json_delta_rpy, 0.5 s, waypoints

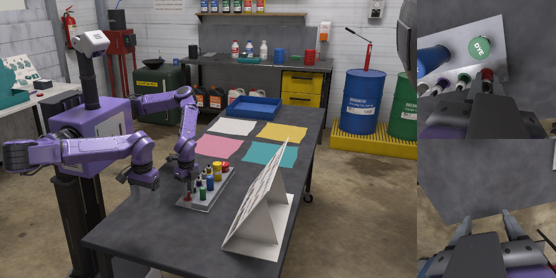R 458 -274 162, 0 0 -100, 100 -7 0, 69. L 481 -6 45, 0 0 -100, -40 -91 0, 23. Base. Camera 1033 -1098 817, -35 85 -40, 93 37 -2

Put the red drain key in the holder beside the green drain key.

{"right": {"position": {"x": -0.1, "y": 0.0, "z": 0.0}}, "left": {"position": {"x": 0.0, "y": 0.0, "z": -12.3}, "rotation": {"roll": 0.0, "pitch": -0.1, "yaw": 0.0}, "grip": 0.14}, "base": {"forward": 0.1, "left": 0.0, "turn_left": 0.0}}
